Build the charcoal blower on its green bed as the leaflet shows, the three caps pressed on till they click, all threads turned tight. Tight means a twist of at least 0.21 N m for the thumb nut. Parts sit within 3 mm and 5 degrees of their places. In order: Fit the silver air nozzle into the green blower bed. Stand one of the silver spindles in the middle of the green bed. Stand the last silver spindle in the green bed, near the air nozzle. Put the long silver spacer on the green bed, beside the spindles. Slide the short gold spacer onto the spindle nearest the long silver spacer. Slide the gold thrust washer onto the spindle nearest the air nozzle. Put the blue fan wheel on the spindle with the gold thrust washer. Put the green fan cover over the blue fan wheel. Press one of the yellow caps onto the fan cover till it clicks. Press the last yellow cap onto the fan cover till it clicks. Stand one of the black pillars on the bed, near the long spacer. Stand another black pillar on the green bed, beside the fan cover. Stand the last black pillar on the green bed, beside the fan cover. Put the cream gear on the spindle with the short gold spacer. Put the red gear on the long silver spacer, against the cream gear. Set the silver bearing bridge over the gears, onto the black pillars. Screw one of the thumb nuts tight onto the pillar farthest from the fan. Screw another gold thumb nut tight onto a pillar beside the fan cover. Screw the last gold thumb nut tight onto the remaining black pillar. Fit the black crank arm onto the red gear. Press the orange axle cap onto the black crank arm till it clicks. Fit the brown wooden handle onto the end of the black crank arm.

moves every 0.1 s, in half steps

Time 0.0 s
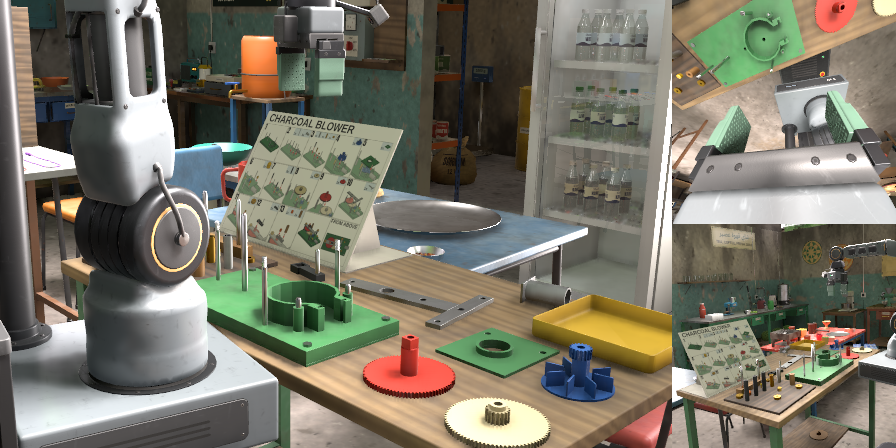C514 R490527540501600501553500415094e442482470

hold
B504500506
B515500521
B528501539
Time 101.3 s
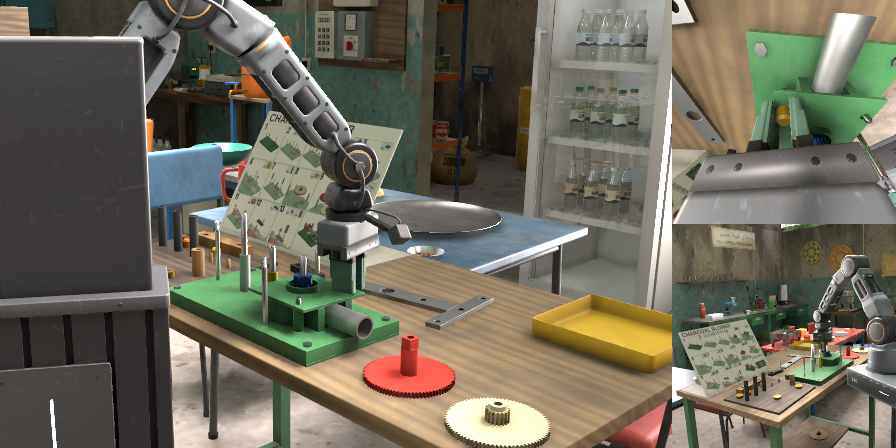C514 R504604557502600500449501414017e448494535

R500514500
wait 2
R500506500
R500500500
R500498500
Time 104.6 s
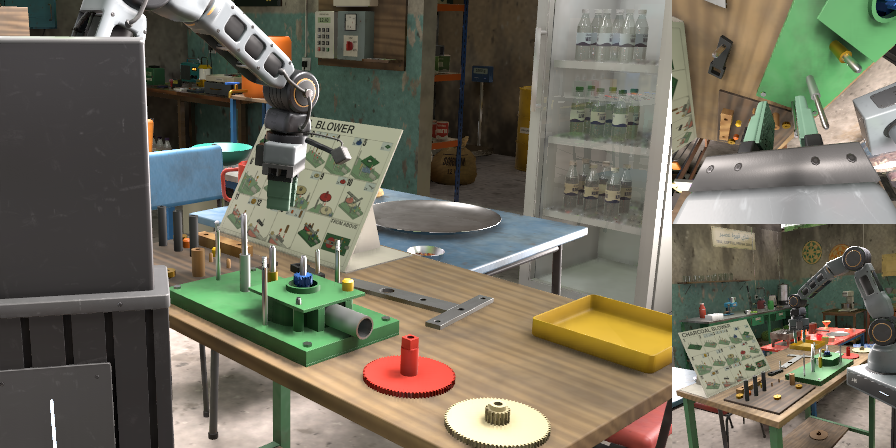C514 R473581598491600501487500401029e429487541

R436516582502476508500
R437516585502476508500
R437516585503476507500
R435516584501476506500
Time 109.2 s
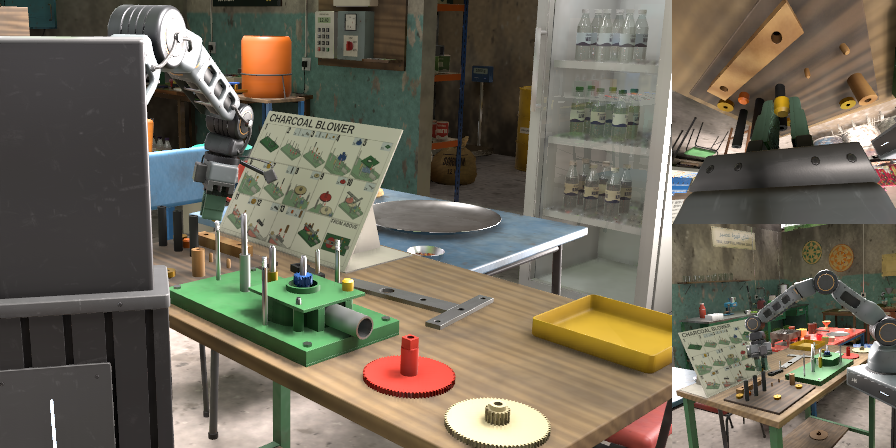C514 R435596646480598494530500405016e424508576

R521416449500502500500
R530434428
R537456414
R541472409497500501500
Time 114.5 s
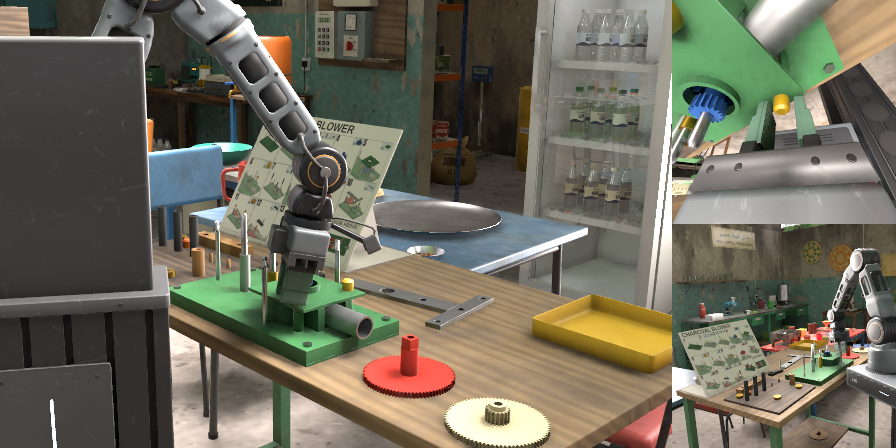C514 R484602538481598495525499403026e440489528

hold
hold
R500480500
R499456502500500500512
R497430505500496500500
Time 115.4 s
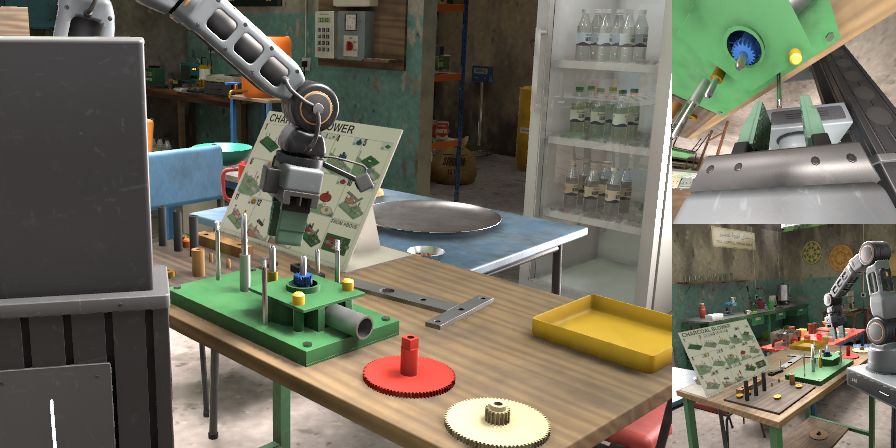C514 R480580545483598494532500405038e422483525

R457472584502482497500
R455492590502482497500
R452502591502480497500
R454508592502478497500
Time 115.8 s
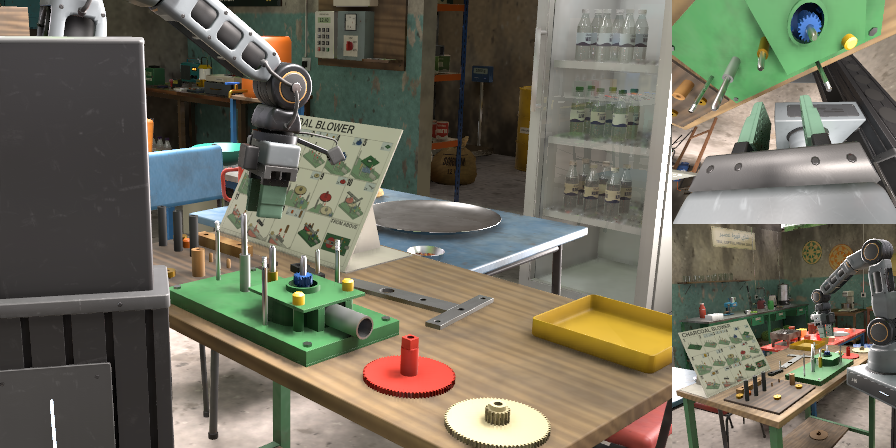C514 R470576564487599492546499411038e417482526

R454510592503476495500
R454510592505476496500
R453510594505476496500
R453510594505476496500
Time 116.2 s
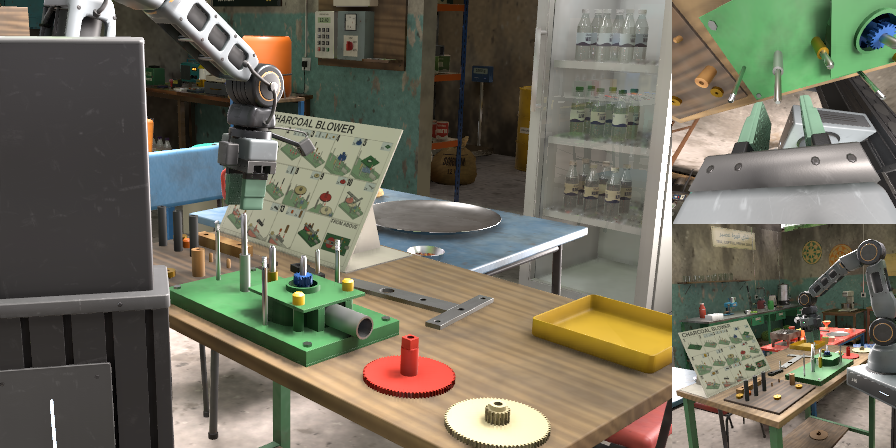C514 R459578585492599493561499421038e418483532

R453510594505478496500
R454510592505478496500
R453510594504476498500
R453510594506476499500
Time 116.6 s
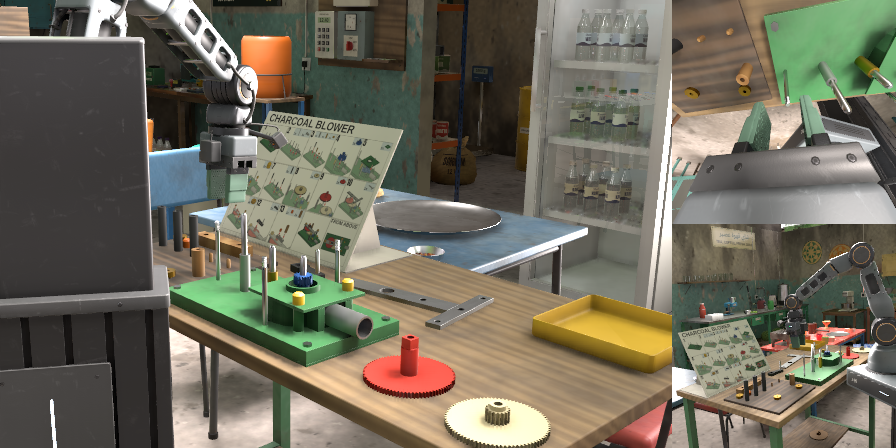C514 R449580605496600494574499433038e419486542

R453510594507478497500
R451510593505480496500
R451510593504480498500
R453512594506480499500
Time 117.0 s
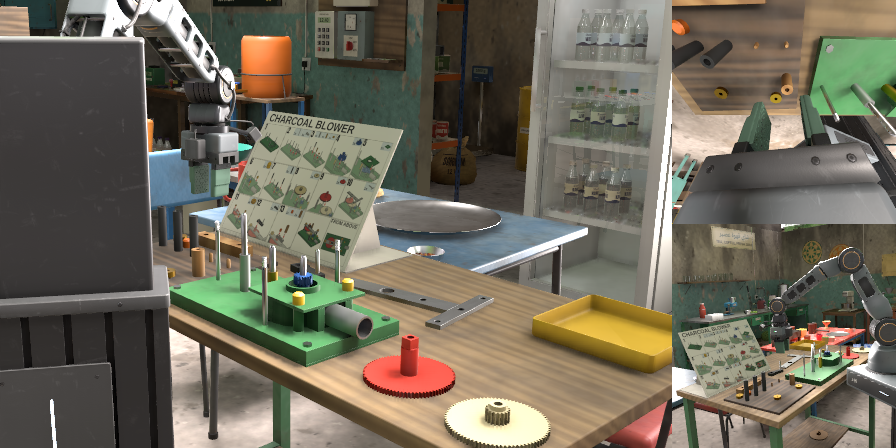C514 R438582625499600497584499446038e418491555

R453514594506482499500
R454520588504486498500
R458528578503488499500
R473530550
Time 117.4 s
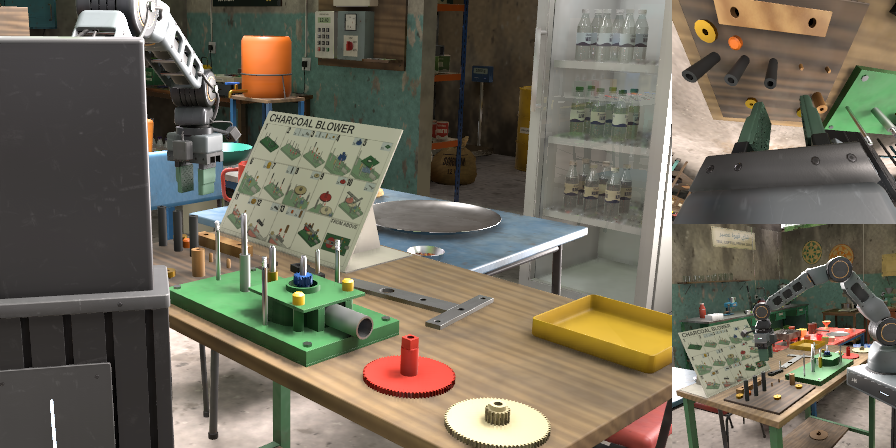C514 R428586644500600499590499456038e416499569

R490530522
R498518506
R499508502
hold
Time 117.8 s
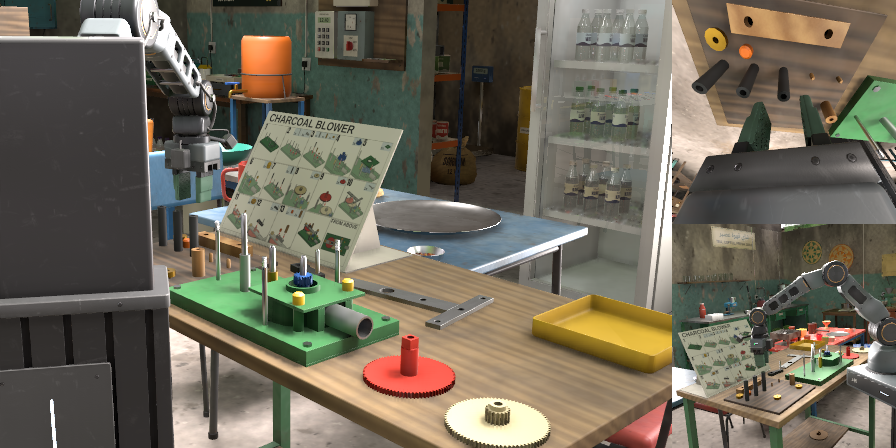C514 R427590647500600499590500456038e416502572

hold
hold
R500518500
R500538500501498498500
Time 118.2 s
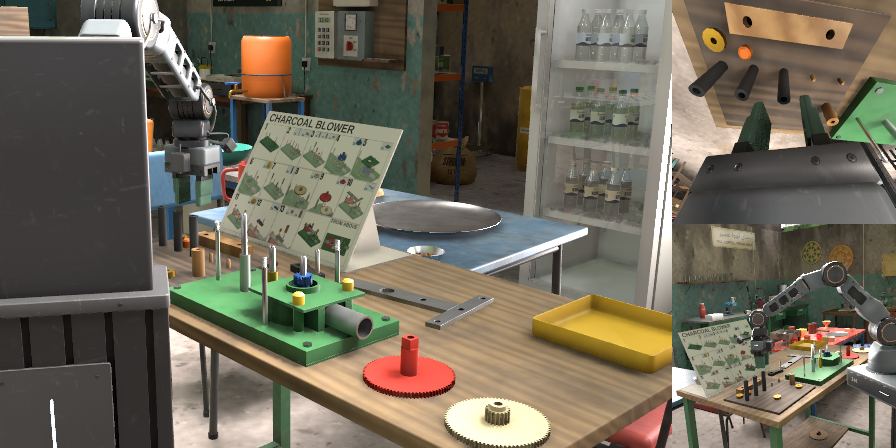C514 R427593647500600500590500456038e416502572

R499552502
R499552502502500501500
R500542500
R501524498
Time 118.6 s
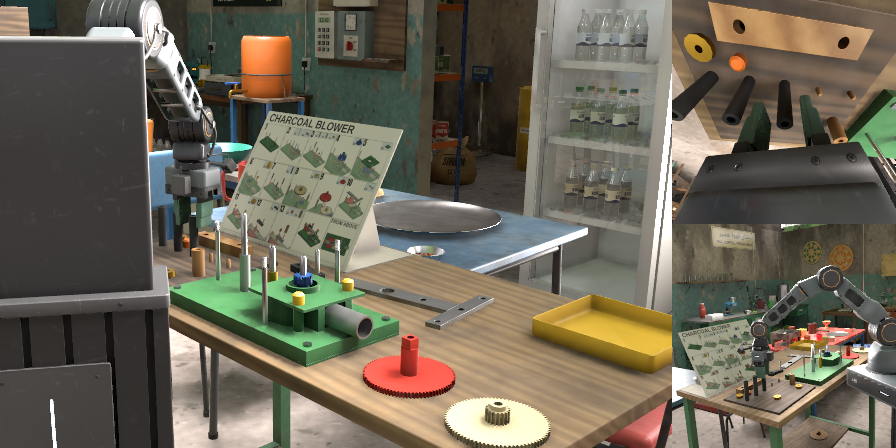C514 R426603647500600500590500457038e416506576

R500510500
hold
hold
R500500500500500500495
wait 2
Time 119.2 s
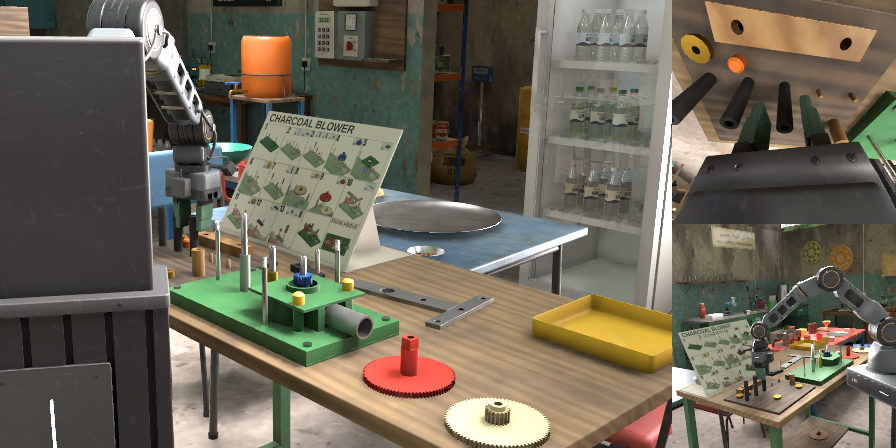C514 R426604647500600500590500457038e416506577

hold
R500498500500500500495
hold
R500500500500500500495
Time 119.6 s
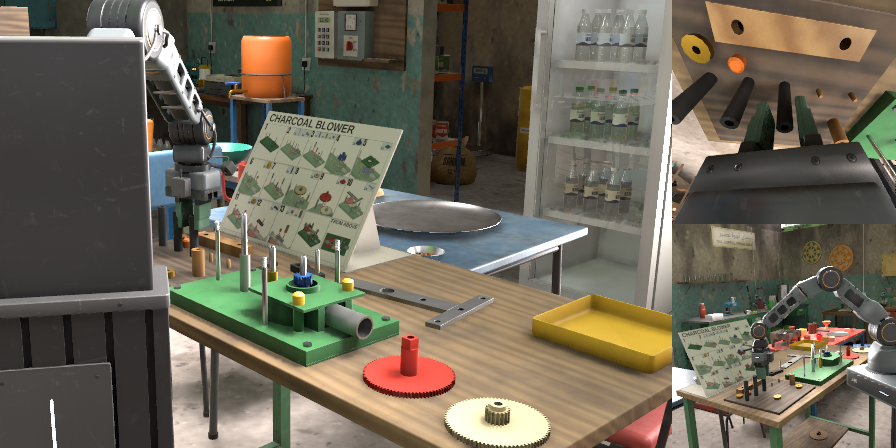C514 R426603647500600500590500457028e416506577

hold
R500500500500500500495
hold
R500500500500500500495
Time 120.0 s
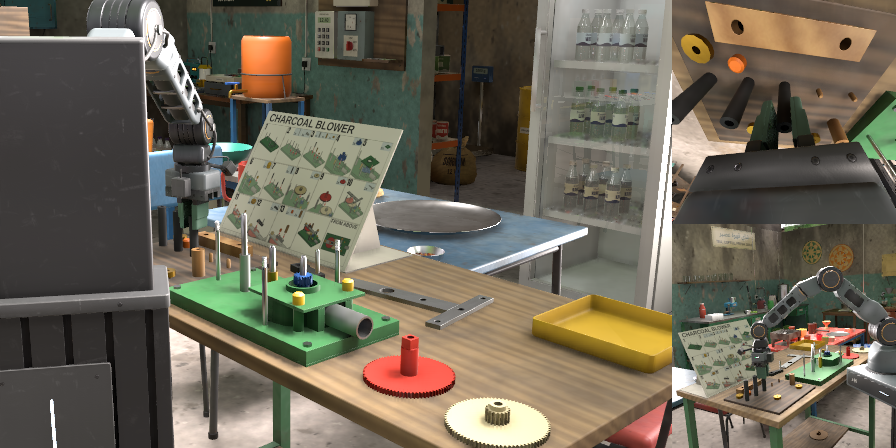C514 R426604647500600500590500457018e416506577

hold
hold
hold
R500482500500500500495
R501464498
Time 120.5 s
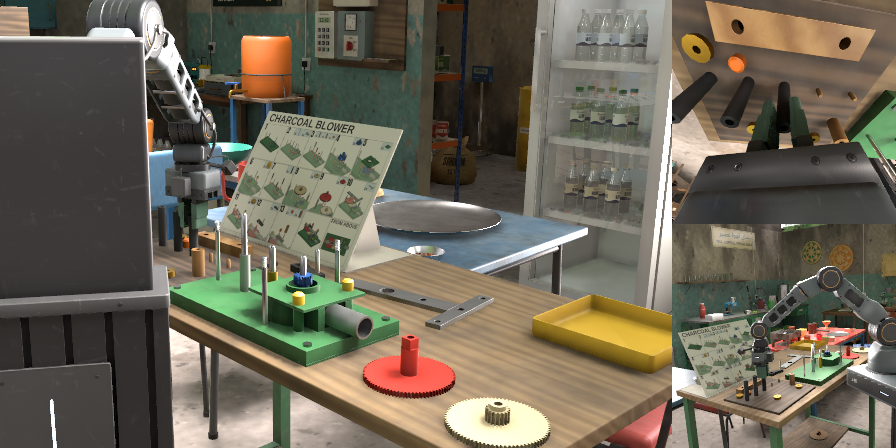C514 R426602647500600500590500457016e416506576

R503448488
R510440475
R520436453
R526440433
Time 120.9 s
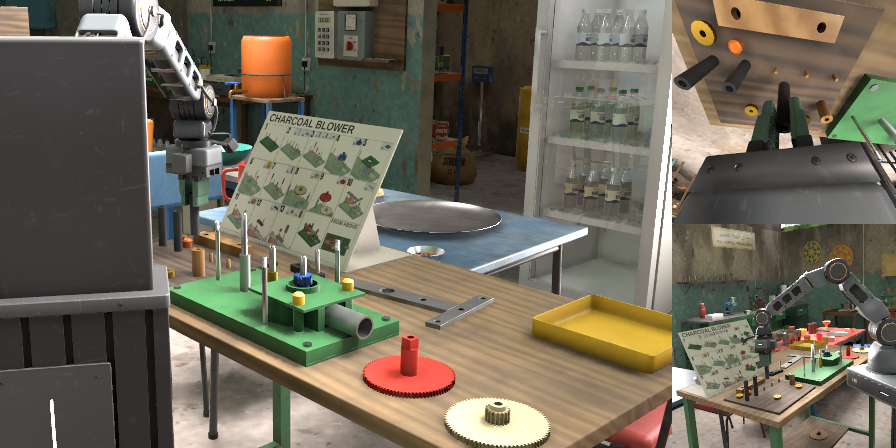C514 R429589641500600501590500457016e416498567

R532444422498500499500
R535450417
R533454416
R533454416
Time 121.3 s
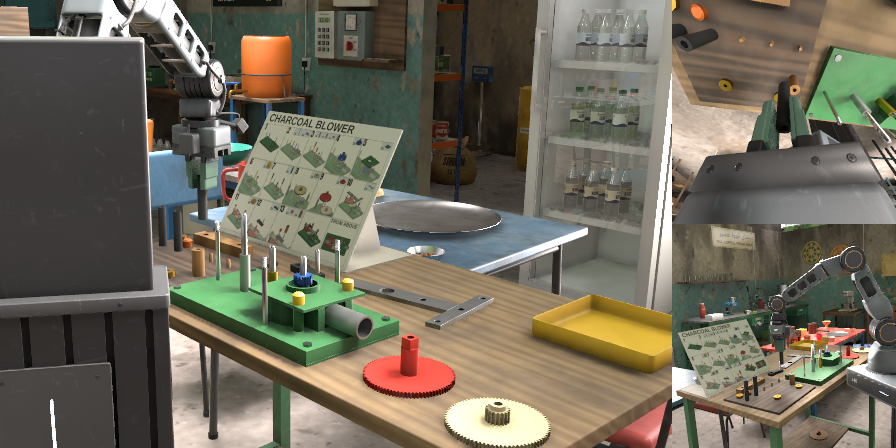C514 R436578624500600501590500457016e416488550

R534456414
R534460414
R535466417
R532476425
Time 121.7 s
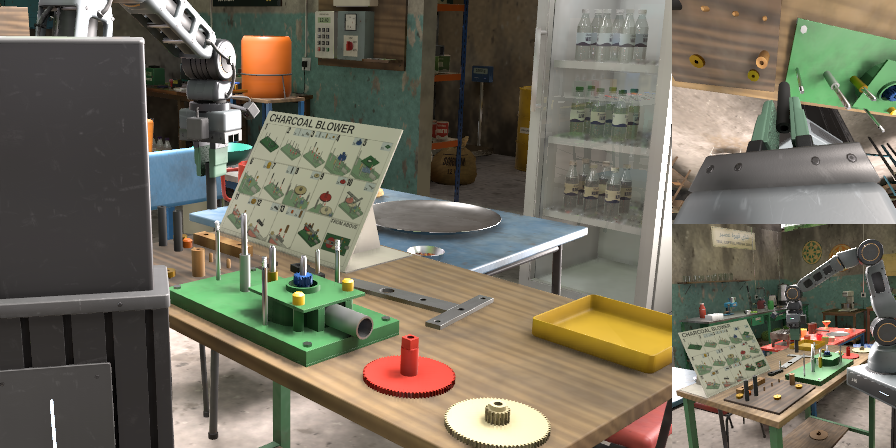C514 R444569605501600501590500457016e414483533

R520498450
R509516480
R503516495
hold
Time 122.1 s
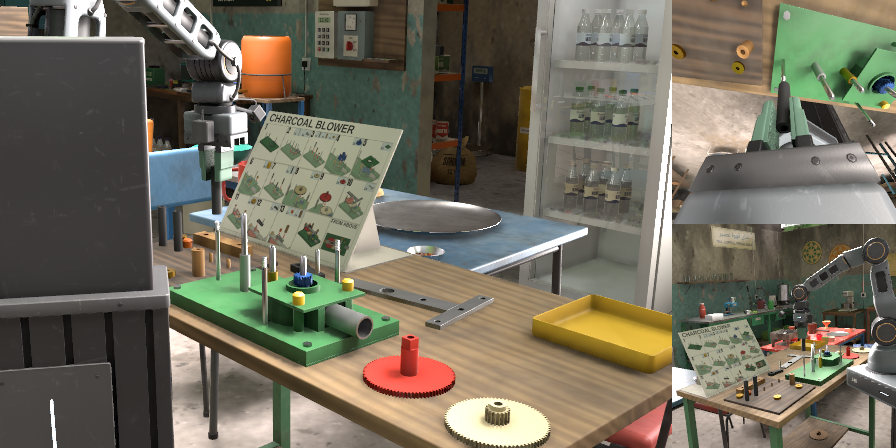C514 R447570598501600500590499457016e413482529

R501502498
hold
hold
hold
R499504502
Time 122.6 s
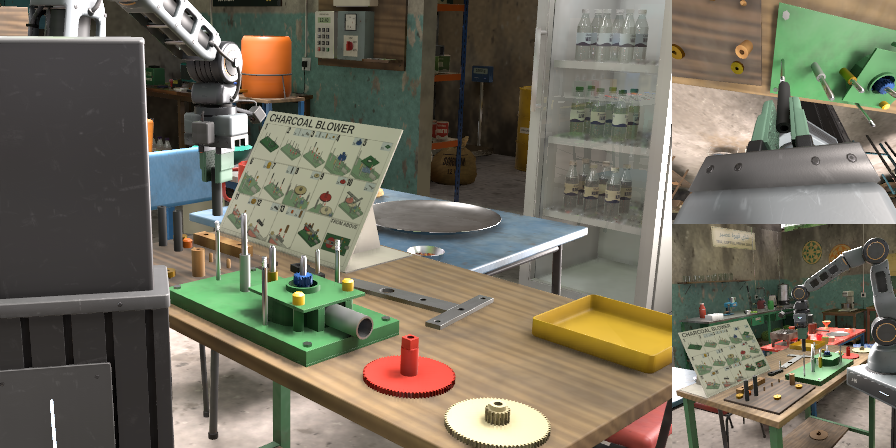C514 R447570598501600500590499457016e413482530

R498510503
R498514503
R500514500
R500516500
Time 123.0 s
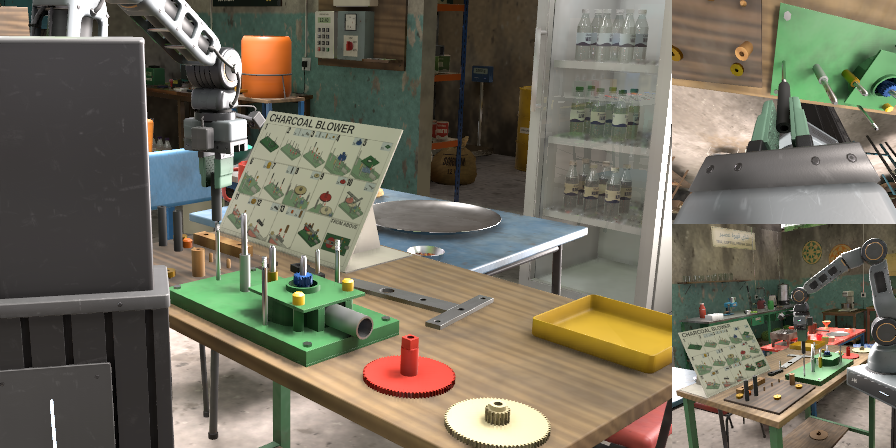C514 R447573598501600500590499457016e414483531

R500520500
R500524500
R500524500
R500514500
